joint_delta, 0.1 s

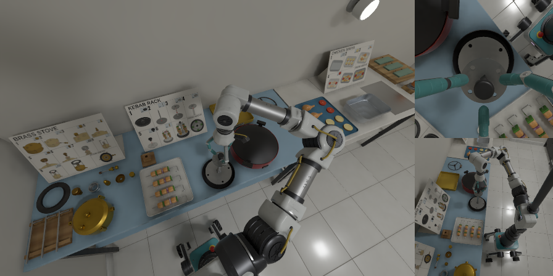R joints 143 64 -109 112 -63 105 126, 401 -268 247, -1 0 -100, -20 98 0, 48, tips 0 -30 199, 26 15 199, -26 15 199. Torso joints 261. Base. Camera 139 -44 931, 46 -27 -85, -50 -86 0

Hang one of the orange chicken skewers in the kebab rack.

R502457521468518499484499t500500500i500500500m500500500
